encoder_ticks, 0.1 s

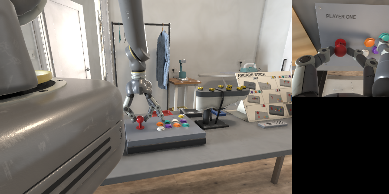R joints -7 42 2 109 -12 33 62, 565 80 113, 0 0 -100, 52 -85 0, 28, tips 0 -27 176, 30 95 176, 0 25 178, -30 95 176. Torso joints 850. Base. Camera 10 -178 377, 89 37 -27, 38 -93 -2
1965,2527,2072,3293,1914,2424,2754,28,0,-27,176,30,95,176,0,25,178,-30,95,176,850,0,0,2048

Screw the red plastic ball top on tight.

1903,2526,1998,3295,2018,2426,2970,13,0,-12,170,30,95,176,0,3,170,-30,95,176,850,0,0,2048
